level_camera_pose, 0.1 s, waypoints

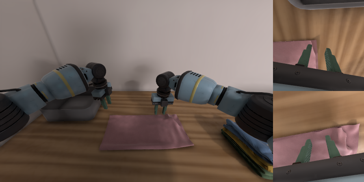R 138 379 407, -1 100 0, 100 1 4, 36. L -171 336 424, 9 100 4, 25 -6 97, 35. Base. Head 0 30. Camera 1182, 0 50 87, 100 0 0
R535595352499600500600501504036 L457584356509600504525494597035 B500500500 E500500

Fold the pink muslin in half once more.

R534596352498600500600502505036 L458583356510599505531493595035 E501498
